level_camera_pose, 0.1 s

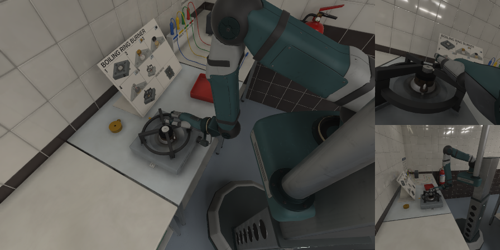R -67 636 423, -61 79 -4, -57 -40 72, 0, tips 64 96 80, 23 81 105, 5 84 111. Base. Camera 705, -2 81 58, 100 3 0
R483659356439579496443460572000t500500500i500500500m500500500 B500500500

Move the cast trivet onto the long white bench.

R483661355t501501499
